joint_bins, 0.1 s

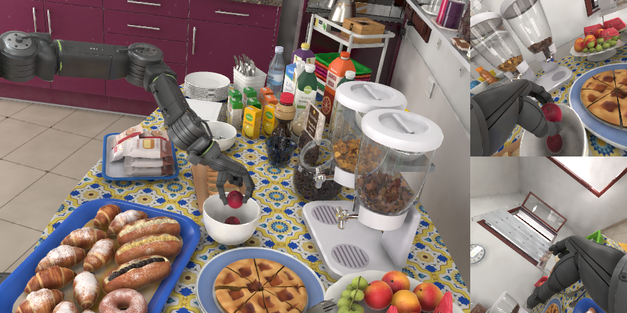R joints 15 24 -17 136 24 -39 105, 486 -57 1085, 32 93 16, 94 -33 4, 81, tips 13 -10 103, 18 89 104, 3 90 105, -11 90 102, -24 88 86. L joints 63 78 -75 94 36 -60 97, 549 531 867, 29 1 -96, -51 -85 -16, 33, tips 14 -14 104, 20 -58 105, 6 -61 106, -9 -36 47, -18 -35 43. Torso joints 654. Camera 1300 -162 1548, -65 58 -48, 63 77 9

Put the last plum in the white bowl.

128 128 128 128 128 128 128 255 128 128 128 128 128 128 128 128 128 128 128 128 128 128 128 126 126 127 126 126 130 131 58 128 128 128 128 128 128 128 128 128 128 128 128 128 128 128 128
